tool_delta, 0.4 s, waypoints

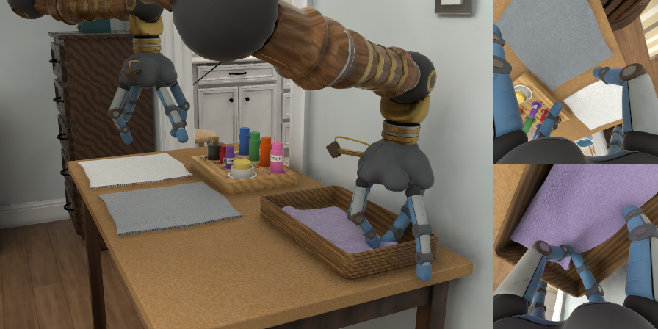R 238 385 882, -6 100 3, 95 5 31, 1, tips 0 -18 177, 116 0 177, 0 2 178, -115 0 177. L -215 265 1208, 0 100 0, -82 0 -58, 95, tips 0 57 179, 146 0 157, 0 -57 179, -144 0 159. Base. Camera 408, 0 27 96, 100 0 0

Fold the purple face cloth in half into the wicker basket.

R502510501497500500499t500510495i500500500m500481488r500500500 L500500500500500500501t500499500m500501500r497500498 B500500500
